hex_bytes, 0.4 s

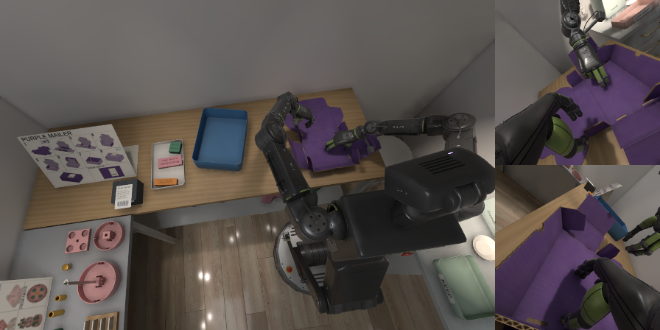R 437 1113 596, -1 100 6, -100 -1 -1, 75, tips 15 0 124, 24 90 125, 6 91 125, -10 41 65, -21 40 58. L 246 1018 679, 0 100 -3, -98 -1 -20, 36, tips 15 -22 124, 23 -73 125, 6 -73 125, -10 -40 66, -21 -39 59. Base. Camera 1130, -3 91 41, 100 3 0

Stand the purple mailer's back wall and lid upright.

8057FF80C8008008003B38008008008008008008008008008008008008008008007FF7E78BF800800800B1A7FF7E680A80084080880083A8087FF7F47FA80180080E800800800
